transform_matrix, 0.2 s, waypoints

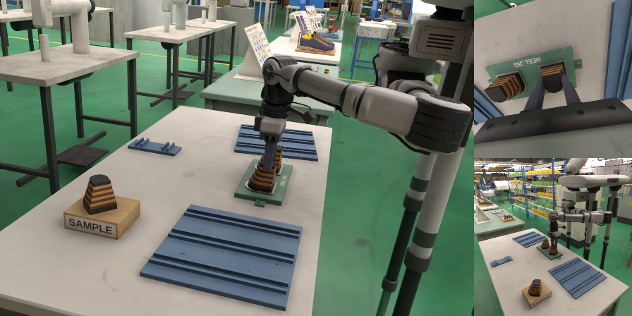R 503 192 88, 0 -1 -100, -12 99 -1, 34. Base. Camera 276 1126 494, 29 -87 -39, -93 -35 8
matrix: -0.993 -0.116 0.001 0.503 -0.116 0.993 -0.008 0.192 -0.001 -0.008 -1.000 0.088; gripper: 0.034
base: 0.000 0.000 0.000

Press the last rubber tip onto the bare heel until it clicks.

matrix: -0.993 -0.116 0.002 0.503 -0.116 0.993 -0.008 0.192 -0.001 -0.008 -1.000 0.087; gripper: 0.044
